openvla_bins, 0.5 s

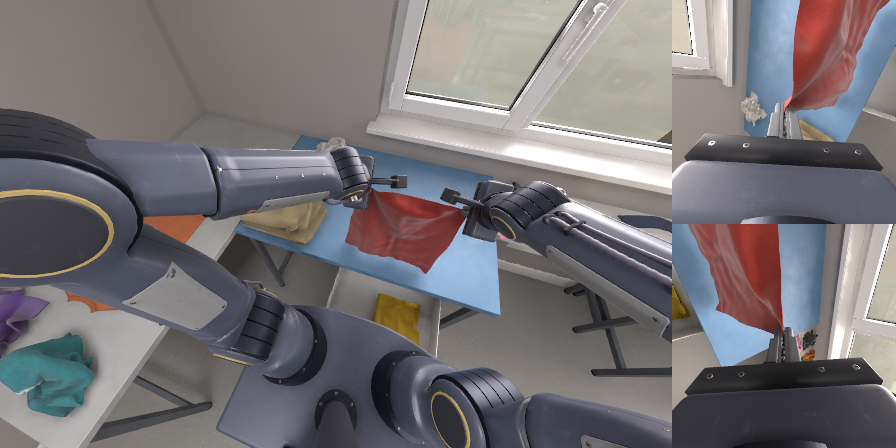R 317 -31 538, 20 -7 98, 24 -96 -12, 2. L 81 -95 583, 30 -6 95, -15 98 11, 2. Base. Camera 1555, 0 -56 -83

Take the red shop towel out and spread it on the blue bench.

119 158 112 102 122 132 0 118 158 111 97 121 138 0 128 128 128
